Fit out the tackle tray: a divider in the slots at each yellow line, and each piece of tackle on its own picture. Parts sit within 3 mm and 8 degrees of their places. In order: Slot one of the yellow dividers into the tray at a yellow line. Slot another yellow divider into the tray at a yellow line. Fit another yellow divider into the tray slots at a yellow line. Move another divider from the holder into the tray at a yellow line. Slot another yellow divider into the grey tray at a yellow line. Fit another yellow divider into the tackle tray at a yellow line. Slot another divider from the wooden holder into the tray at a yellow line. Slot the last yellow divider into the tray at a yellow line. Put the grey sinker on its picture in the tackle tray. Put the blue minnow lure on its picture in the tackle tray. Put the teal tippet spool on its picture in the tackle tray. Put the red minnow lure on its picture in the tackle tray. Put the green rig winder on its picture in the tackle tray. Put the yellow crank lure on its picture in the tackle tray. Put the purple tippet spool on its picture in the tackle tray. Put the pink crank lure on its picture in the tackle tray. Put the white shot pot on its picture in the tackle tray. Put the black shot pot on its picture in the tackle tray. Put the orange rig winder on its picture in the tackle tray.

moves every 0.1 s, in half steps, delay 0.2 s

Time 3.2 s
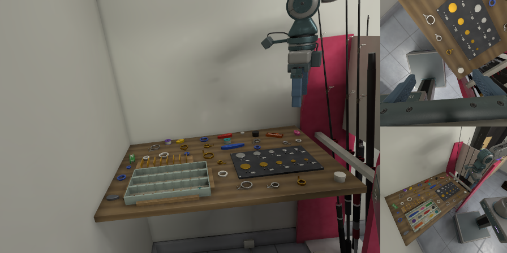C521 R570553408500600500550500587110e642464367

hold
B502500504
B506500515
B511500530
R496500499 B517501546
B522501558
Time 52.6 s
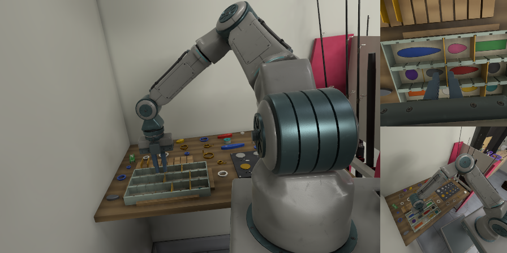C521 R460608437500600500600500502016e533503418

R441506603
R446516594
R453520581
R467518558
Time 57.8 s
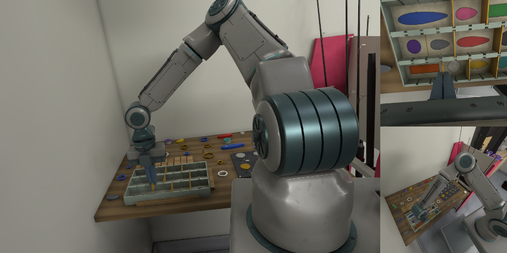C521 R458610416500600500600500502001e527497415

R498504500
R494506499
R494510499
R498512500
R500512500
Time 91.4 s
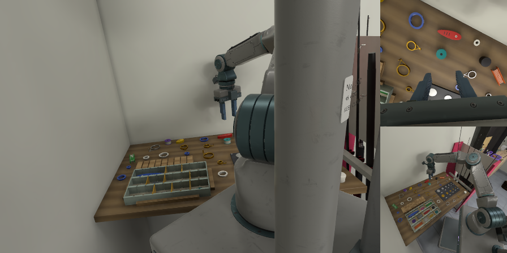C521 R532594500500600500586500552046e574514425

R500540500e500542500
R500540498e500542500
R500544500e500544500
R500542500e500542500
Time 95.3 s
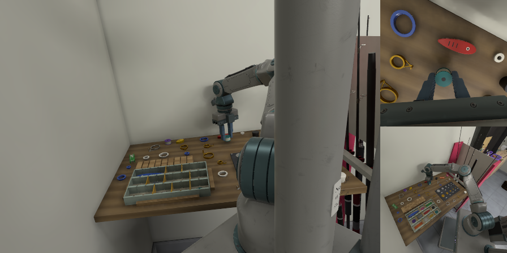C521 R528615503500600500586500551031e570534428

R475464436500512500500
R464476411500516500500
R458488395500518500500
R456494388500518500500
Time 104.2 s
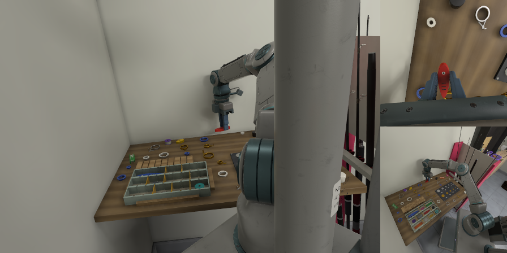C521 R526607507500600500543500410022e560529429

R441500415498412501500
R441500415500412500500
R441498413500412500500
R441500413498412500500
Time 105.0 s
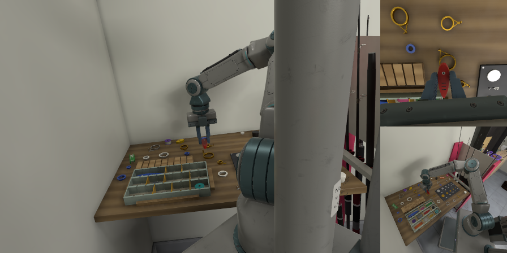C521 R500606468500600500597500525022e567517420

R439502413498412500500
R441508415498412500500
R441514415498412500500
R441518415500414502500
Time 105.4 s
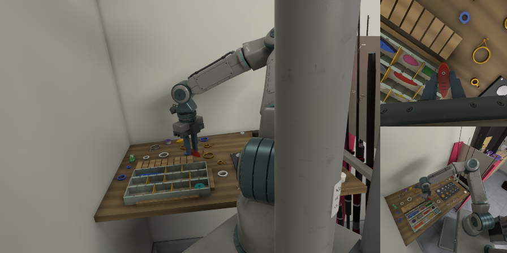C521 R489606452500600500568499573022e566516421

R447520423500420502500
R455520433500432500500
R466516452500452500500
R481510470498470500500
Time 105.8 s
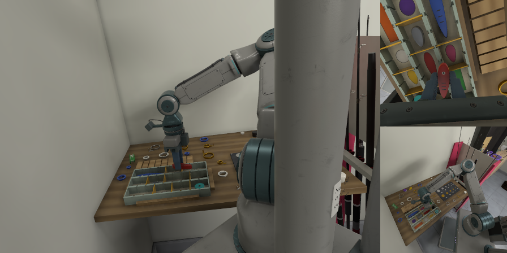C521 R476611434500600501509499600022e558520426

R493504488498486500500
hold
hold
R500500500
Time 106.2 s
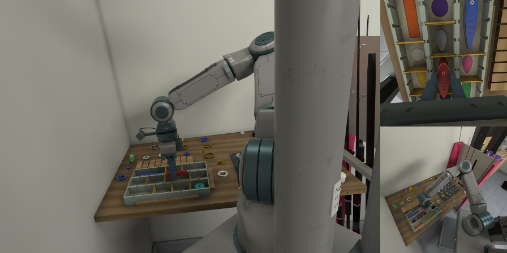C521 R473612430500600500494500600022e556521427

R500502500
R500506500e503510505
R500512500
R500522502
R498530500
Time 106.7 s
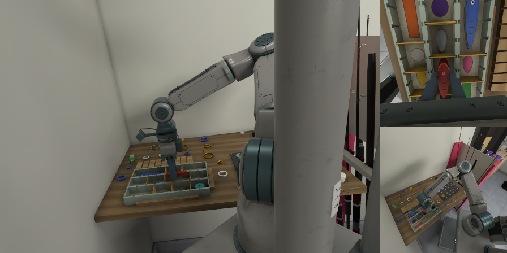C521 R473613430500600500495500600022e556522428

R500532500
R502528500
R500518500
R498510500500498500510
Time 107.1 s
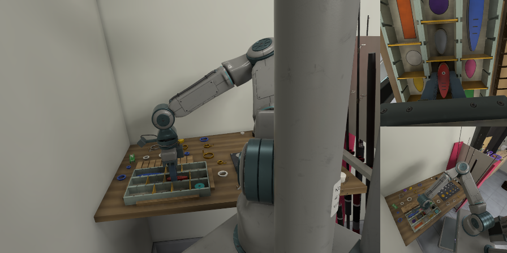C521 R473620430500600500495500600022e555526430

R500504500500498500503
hold
hold
hold
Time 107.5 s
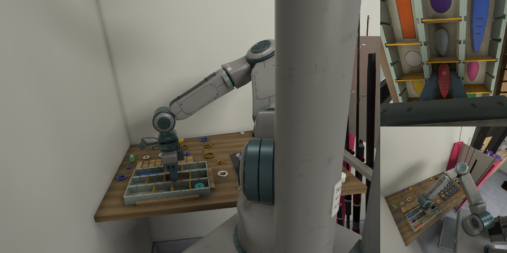C521 R474621430500600500494500600025e554527430

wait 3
R498500501
R498490501
R498478501
R498460500
R498450501501502502500
R488448516501510504500
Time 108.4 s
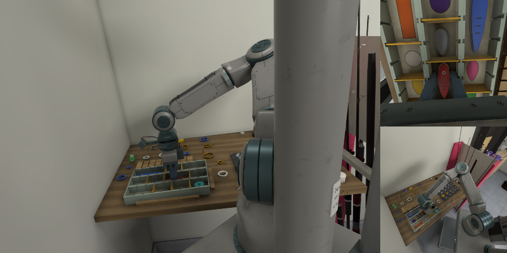C521 R474618430501600500494500600025e555524429

R475452533500522506500
R452464560500540510500
R432476584502556515540e466510514
R420488600504566517540
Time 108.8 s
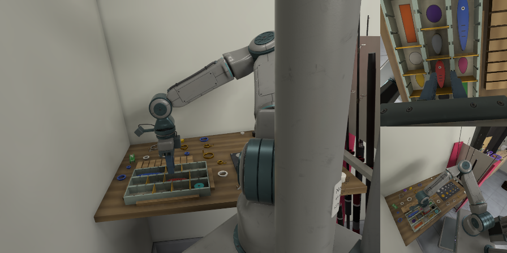C521 R470608435497600501505499600025e554521427

R418496607508568518539
R417502609510570517500
R417508609513570516500
R419514612515570514500
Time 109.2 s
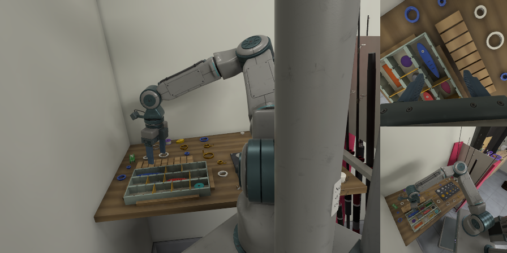C521 R455605453488599506544500590076e545523430

R421518610517570513500
R429520602518564511500
R439520586517554508500
R458516562511538505500
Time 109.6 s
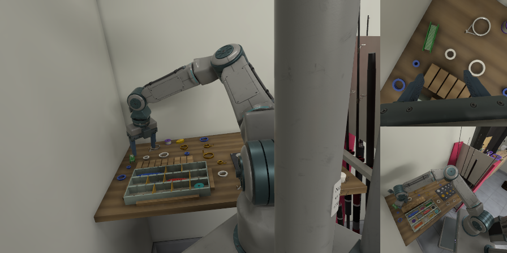C521 R436608479486596524586500551076e521529433

R474512539508524502500
R487504519506512501500
hold
hold
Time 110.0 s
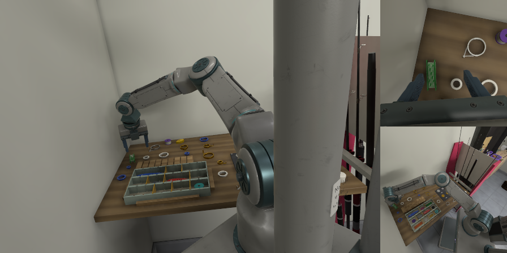C521 R428611490490594533595500530076e511534433

hold
R498514501
R494526500500502500500
R492540500
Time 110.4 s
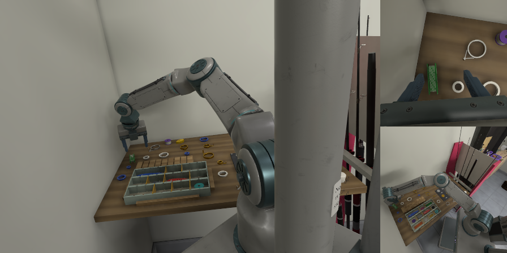C521 R428611490490593535596500528076e510535433

R494540500
R498534500
R500520500
R500508500
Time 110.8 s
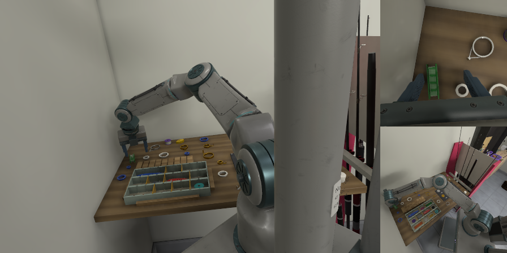C521 R426618491490593535596500527076e508538434

hold
hold
R500500500500500500460
R500500500500500500460
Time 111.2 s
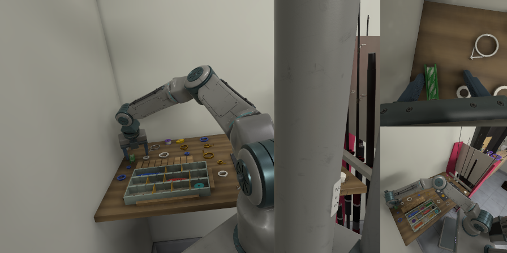C521 R426621491490593535596500527076e508540434

R500500500500500500460
R500500500500500500478
hold
hold
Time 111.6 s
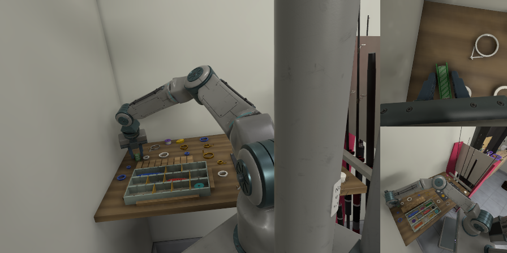C521 R426621491490593535596500527021e508540434

hold
R500500500500500500495
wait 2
R500488500
R500474498
R500458498
R502452499
R512452493500494500500
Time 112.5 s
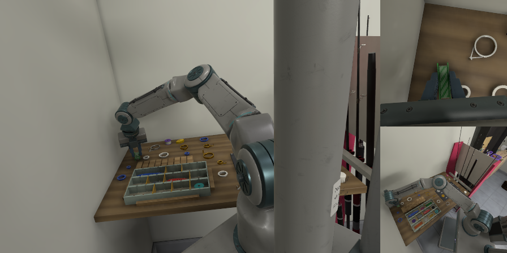C521 R426617490490593535596500527021e509537433

R528456480500482500500
R553464462500466500500
R573474446498454500500
R588486437498448500500
